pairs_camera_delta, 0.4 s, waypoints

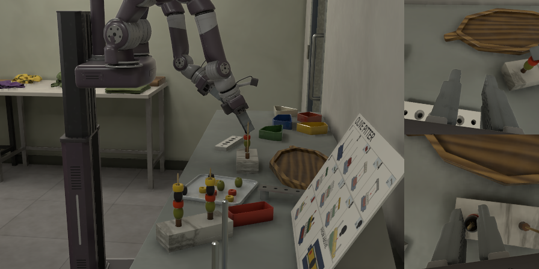R 155 -25 1624, 46 83 31, 22 23 -95, 18. L 94 -131 1795, 75 64 -20, -42 22 -88, 28. Base. Camera 1347, 0 -97 -24

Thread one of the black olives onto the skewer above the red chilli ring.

R: position x=+0 y=+8 z=+2 rotation rx=-0.1 ry=+0.0 rz=+0.1 grip=-2 | L: position x=+0 y=+0 z=+0 rotation rx=+0.2 ry=+0.6 rz=+0.4 | base forward=+0 left=+0 turn_left=+0.0
